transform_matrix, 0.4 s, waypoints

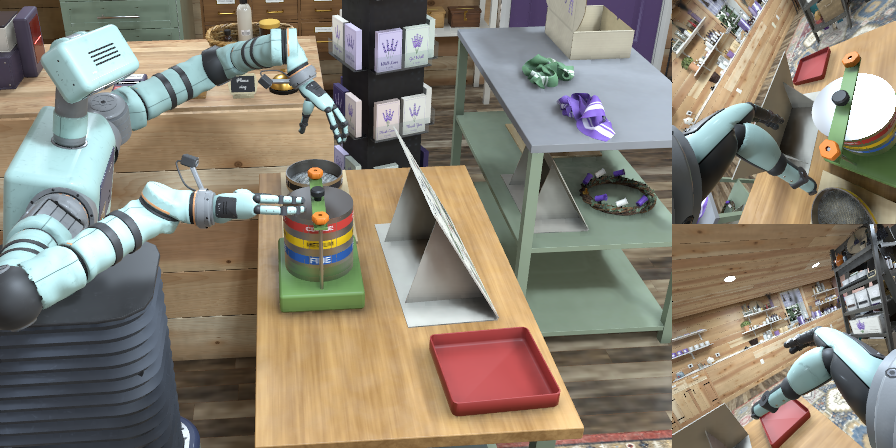R 470 -315 1167, 85 47 -24, 52 -80 29, 81, tips 13 -10 103, 18 89 104, 3 90 105. L 561 123 1086, 0 0 -100, -81 59 0, 81, tips 13 10 103, 18 -89 104, 3 -90 105. Base. Camera 464 -1553 1847, 6 86 -51, 100 -8 -1
right matrix: 0.059 0.524 0.850 0.470 0.373 -0.801 0.468 -0.315 0.926 0.289 -0.242 1.167; gripper: 0.081; thumb: 0.013 -0.010 0.103; index: 0.018 0.089 0.104; middle: 0.003 0.090 0.105
left matrix: -0.587 -0.810 0.001 0.561 -0.810 0.587 0.004 0.123 -0.004 0.001 -1.000 1.086; gripper: 0.081; thumb: 0.013 0.010 0.103; index: 0.018 -0.089 0.104; middle: 0.003 -0.090 0.105
base: 0.000 0.000 0.000

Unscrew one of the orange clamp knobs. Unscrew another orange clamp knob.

right matrix: 0.062 0.523 0.850 0.468 0.374 -0.802 0.466 -0.313 0.925 0.289 -0.245 1.169
left matrix: -0.588 -0.809 -0.002 0.559 -0.809 0.588 -0.001 0.125 0.003 0.001 -1.000 1.086; middle: 0.003 -0.089 0.105
base: -0.012 -0.021 -0.008
